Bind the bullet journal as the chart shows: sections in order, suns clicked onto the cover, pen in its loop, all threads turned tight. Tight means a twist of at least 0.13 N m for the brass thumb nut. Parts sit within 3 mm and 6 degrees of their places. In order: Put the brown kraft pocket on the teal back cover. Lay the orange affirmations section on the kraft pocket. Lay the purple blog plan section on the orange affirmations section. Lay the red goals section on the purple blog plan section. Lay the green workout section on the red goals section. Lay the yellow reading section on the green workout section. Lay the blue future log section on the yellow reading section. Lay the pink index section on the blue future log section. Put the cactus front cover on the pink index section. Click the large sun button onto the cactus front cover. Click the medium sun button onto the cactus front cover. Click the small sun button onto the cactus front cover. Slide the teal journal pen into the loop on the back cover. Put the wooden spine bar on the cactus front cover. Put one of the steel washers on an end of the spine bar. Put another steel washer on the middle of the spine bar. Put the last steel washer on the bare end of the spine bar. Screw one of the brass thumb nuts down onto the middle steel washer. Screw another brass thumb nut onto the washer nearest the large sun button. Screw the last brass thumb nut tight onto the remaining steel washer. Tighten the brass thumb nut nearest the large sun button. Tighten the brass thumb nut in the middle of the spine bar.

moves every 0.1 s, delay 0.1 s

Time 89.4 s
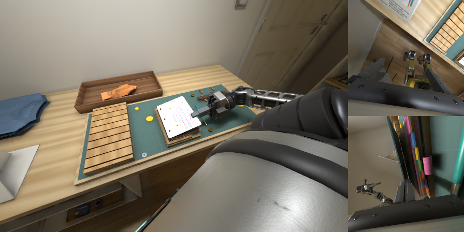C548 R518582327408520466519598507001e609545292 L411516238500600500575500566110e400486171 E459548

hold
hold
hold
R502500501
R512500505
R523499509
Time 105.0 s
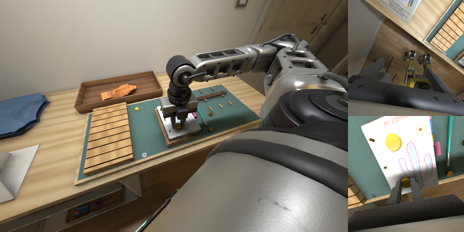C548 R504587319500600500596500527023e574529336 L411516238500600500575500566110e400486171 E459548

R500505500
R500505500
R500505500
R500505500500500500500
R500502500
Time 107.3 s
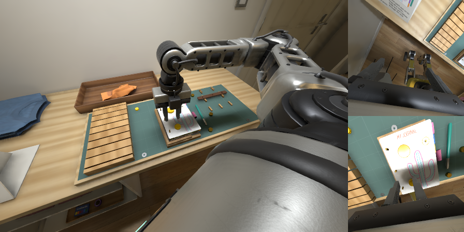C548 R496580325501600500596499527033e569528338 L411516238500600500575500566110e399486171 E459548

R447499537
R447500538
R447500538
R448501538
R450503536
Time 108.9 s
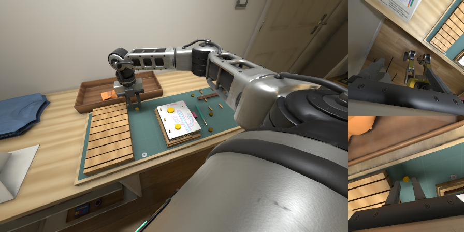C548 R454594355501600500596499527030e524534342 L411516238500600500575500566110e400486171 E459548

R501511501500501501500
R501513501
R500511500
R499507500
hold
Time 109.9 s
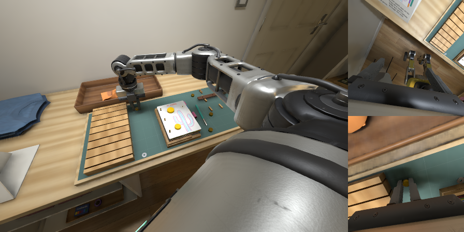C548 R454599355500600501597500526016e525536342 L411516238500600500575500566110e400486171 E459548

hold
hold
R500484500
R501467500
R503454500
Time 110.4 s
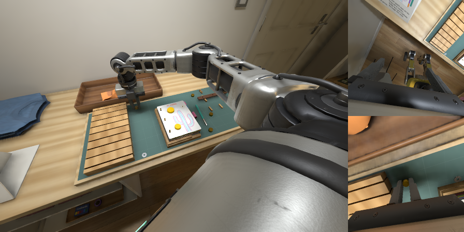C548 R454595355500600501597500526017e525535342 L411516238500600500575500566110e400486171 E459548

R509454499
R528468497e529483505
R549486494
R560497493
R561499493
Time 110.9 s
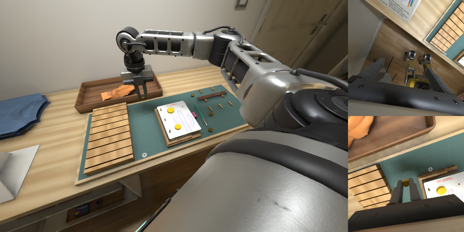C548 R469579353499600501597500526017e537527344 L411516238500600500575500566110e400486171 E459548

R561501493499499499500
R562501492
R561502492
R557504493
R541513495
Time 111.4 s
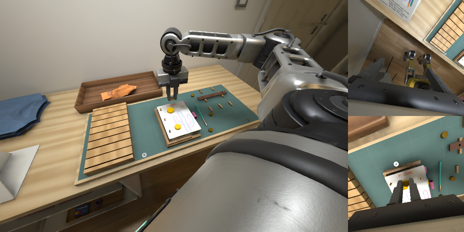C548 R501579350499600501596500527017e570527338 L411516238500600500575500566110e399486171 E459548

R523522497
R509519499
R503509500
R500503500
R500502500
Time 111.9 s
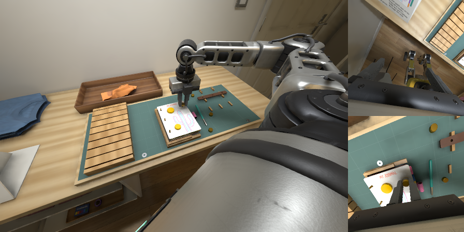C548 R510586348500600500596500527017e581529332 L411516238500600500575500566110e400486171 E459548

hold
hold
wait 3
R500503500
R500506500
R500506500
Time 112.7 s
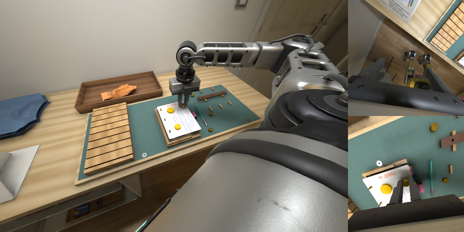C548 R510587348500600500596500527017e581529332 L411516238500600500575500566110e400486171 E459548

R499505500
R499505500
R500505500
R500505500
R500505500
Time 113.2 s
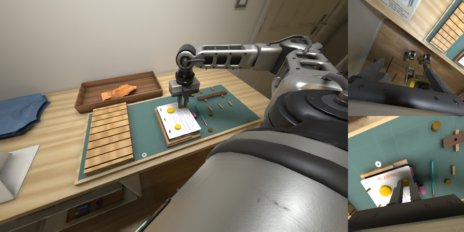C548 R510589349500600501596500527017e580529332 L411516238500600500575500566110e400486171 E459548

R500502500
R500500500
R500498500
R500497500
hold
hold
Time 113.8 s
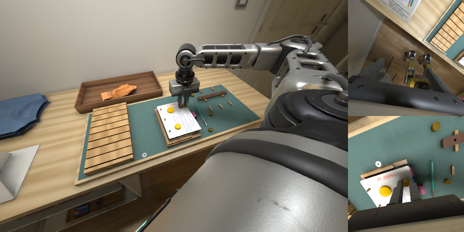C548 R510588349500600500596500527017e580529332 L411516238500600500575500566110e400486171 E459548

R500499500
hold
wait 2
R500502500
R500503500500500500510
R500502500500500500509
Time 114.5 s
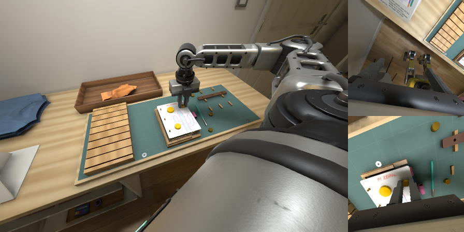C548 R510589349500600501596500527017e580529332 L411516238500600500575500566110e400486171 E459548

hold
hold
R500498500
R501487500500495500500
R503477501500488500500
R505483502500478500500
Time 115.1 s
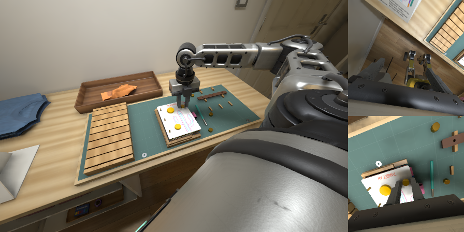C548 R510587349500600500596500529026e581529332 L411516238500600500575500566110e400486171 E459548

R507494503500468500500
R508500504500464499500
R508500504500463500497
R508500504500463500500
R508500504500463500500
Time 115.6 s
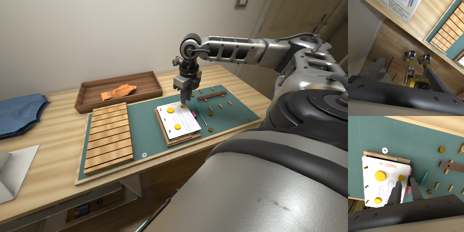C548 R514582350500600500565500576023e583528330 L411516238500600500575500566110e400486171 E459548

R508500504500463500500
R508500504500463500500
R508500504500463500500
R508500504500463500500
R508500504500463500500
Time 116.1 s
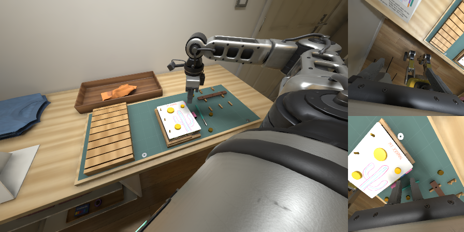C548 R518582352500600500502500600023e586528328 L411516238500600500575500566110e400486171 E459548

R508500503500463500500
R508500503500463500500
R508500504500463500500
R508500504500463500500
R508500504500463500500
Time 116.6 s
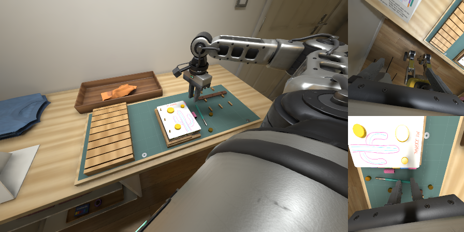C548 R523582354500600500438500579023e589528326 L411516238500600500575500566110e400486171 E459548

R508500503500463500500
R508500503500463500500
R509500504500463500500
R508501504500463500500
R507506503500465500500
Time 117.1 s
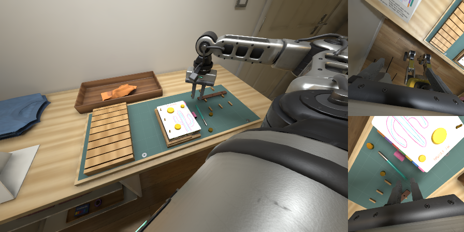C548 R527582356500600500402500521023e591527324 L411516238500600500575500566110e400486171 E459548

R507512503501469500500
R505521502501481500500
R502526501500493500500
R500520500
R500510500500500500500
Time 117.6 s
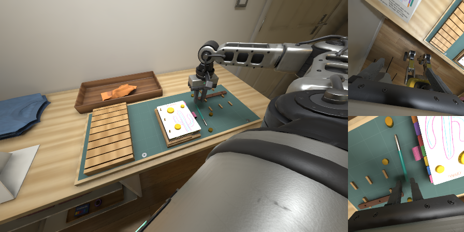C548 R530590358500600500403500478023e592527323 L411516238500600500575500566110e400486171 E459548

R500504500
hold
hold
hold
R499506500
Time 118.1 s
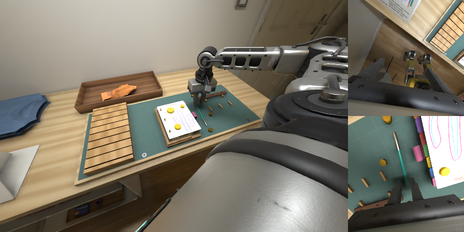C548 R530593358500600500403500478023e592528323 L411516238500600500575500566110e400486171 E459548

R499513500500499499500
R500516500
R500513500
R500508500
hold
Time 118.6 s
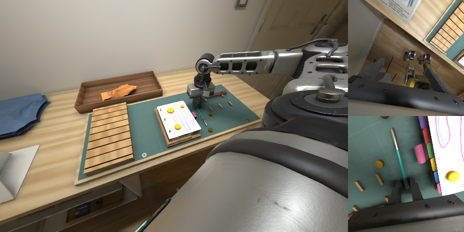C548 R530599358501600500403501477023e591529324 L411516238500600500575500566110e400486171 E459548

hold
R500500500500500500477
hold
hold
hold
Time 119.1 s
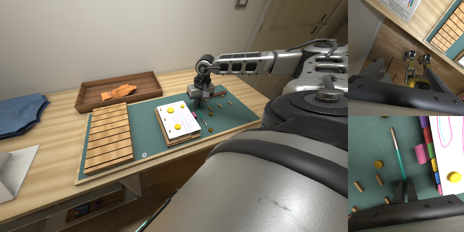C548 R530600358501600500403501477008e591529324 L411516238500600500575500566110e400486171 E459548

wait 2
R500482500
R500465499500502500500
R501458495500508500500
R503463491500515500500
R504477487500524500500
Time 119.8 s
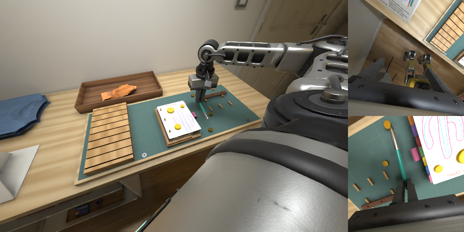C548 R530586356500600500401500485008e593527322 L411516238500600500575500566110e400486171 E459548

R506491483500530500500
R506497481499533500500
R506498482499533500500
R506498482500533500500
R506498481500533500500
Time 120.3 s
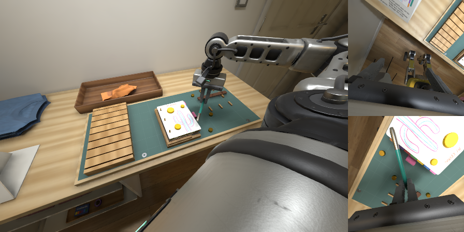C548 R533581347501600500408501540008e598525317 L411516238500600500575500566110e400486171 E459548

R507498481500533501500
R507498482500533501500e510499486
R506498481499534500500
R506498481497534500500
R506499481495533501500
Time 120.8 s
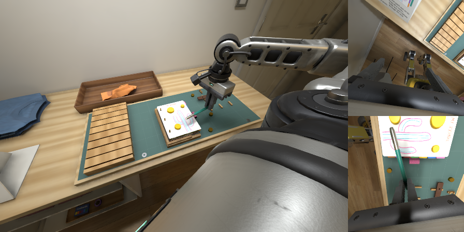C548 R536580337500600500449500586008e603523310 L411516238500600500575500566110e400486171 E459548

R505500480493532503500
R504501480490531504500
R504502480488530505500
R504502480487530506500e510497477
R503502480486529507500e511498474
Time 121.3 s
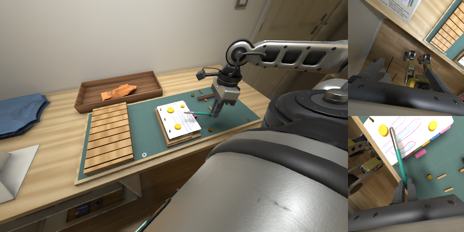C548 R539580326489598485505515599008e608520301 L411516238500600500575500566110e400486171 E459548

R502502481486529507500e510497473
R502502482486529507500e510496470
R502501482486529507500e508495469
R503501482486529507500e507496466
R503502483486529507500
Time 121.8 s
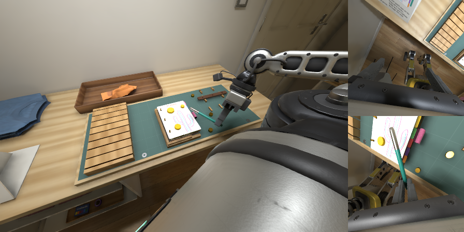C548 R540581317467591473547540579008e613519286 L411516238500600500575500566110e400486171 E459548

R502502484487529507500
R501504484487528507500
R499507485488525506500
R494515490492517504500e500503487
R489523496496507502500
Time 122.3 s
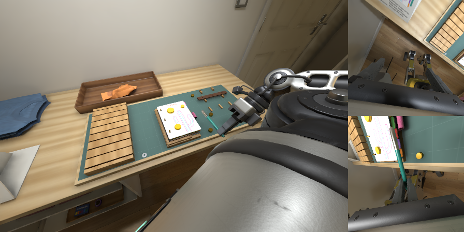C548 R540584308441578477571563531008e614516268 L411517238500600500575500566110e399486171 E459548

R487525499
R489522500
R493513500
R497505500
hold
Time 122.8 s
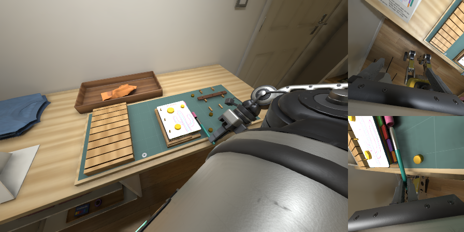C548 R535594307440576477572564527008e614519275 L411516238500600500575500566110e400486171 E459548

R500501500500501500500
hold
hold
hold
R499500501
R498501503
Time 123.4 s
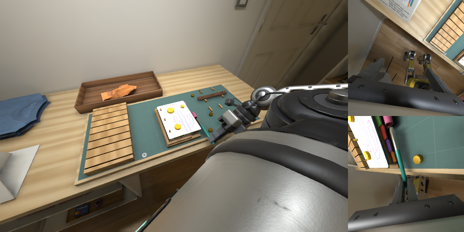C548 R535595307440577478572564526008e614519275 L411516238500600500575500566110e400486171 E459548

R498501506
R498500507501500500500
R498499505
R499500502
hold
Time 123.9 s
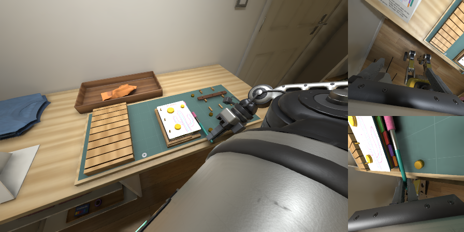C548 R534595309440577478572564527008e614519278 L411516238500600500575500566110e400486171 E459548

hold
R497500509
R493500518
R492500523e497510521
R492500522
R492500522
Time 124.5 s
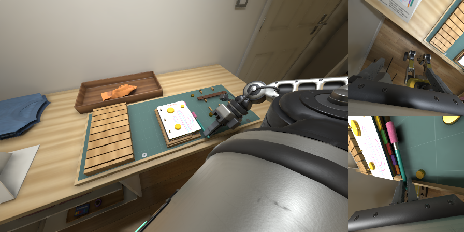C548 R532595314440577478572564527008e613522284 L411516238500600500575500566110e400486171 E459548

R492500522
R492500522
R492500520
R495500512
hold
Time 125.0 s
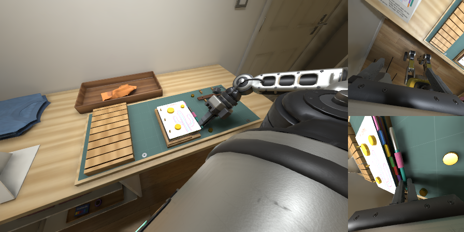C548 R527595327440577478572564527008e610524295 L411517238500600500575500566110e399486171 E459548

hold
hold
R500501500500500500510
hold
R500500500
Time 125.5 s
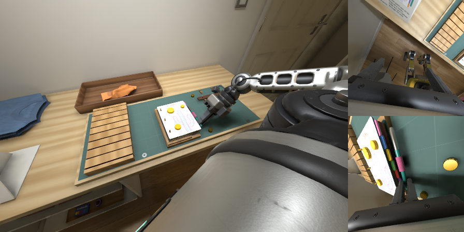C548 R527595328440577478572564527018e610524296 L411517238500600500575500566110e400486171 E459548

hold
R502498501
R508490503
R515481507500498500500
R516482514504490498500e502503497
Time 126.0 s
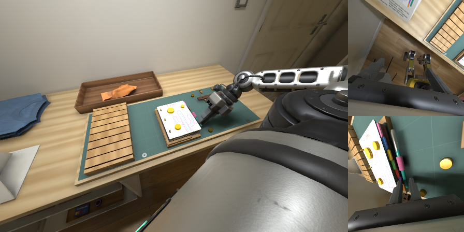C548 R528594329440577478572564527018e610524295 L411517238500600500575500566110e400486171 E459548

R515488522508482496504
R514495529512474494500
R515500533514470493500
R516502535515469493500
R517502536515468493505
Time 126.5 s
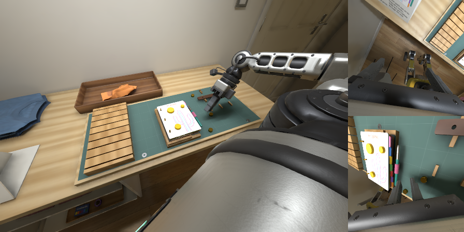C548 R538588343458586472557549566022e607525302 L411516238500600500575500566110e400486171 E459548

R517502537515468493500
R516502538515469493500
R516502538515469492500
R517502538515468492505
R517501539515468493500
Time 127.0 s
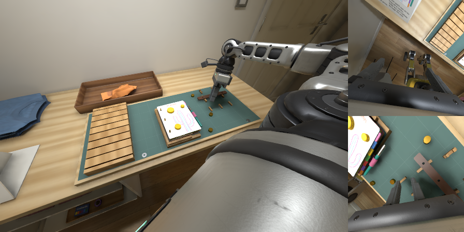C548 R547589363484597481512521597032e599526315 L411516238500600500575500566110e400486171 E459548

R516501538515469493500
R513504533513474494500
R510507526510479495500
R505507515506488497500
R502505505
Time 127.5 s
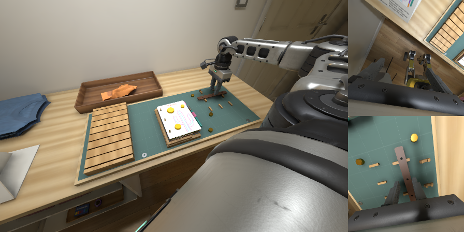C548 R554591380500600499466501594032e594527321 L411516238500600500575500566110e400486171 E459548

R500503500501500500500
R500502499
hold
hold
hold
R500505500
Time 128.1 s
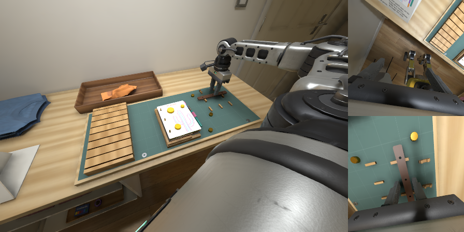C548 R554592381500600500465500594032e594527321 L411516238500600500575500566110e400486171 E459548

R501511500
R500513500
R500511500
R500507500
hold
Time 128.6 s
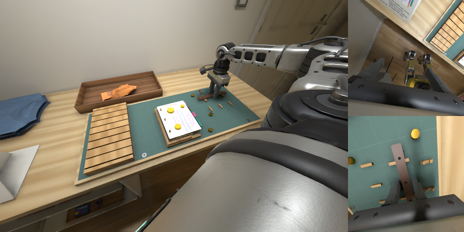C548 R554597381500600500465500594032e593528322 L411516238500600500575500566110e400486171 E459548

hold
R500499500500500500467
hold
hold
hold
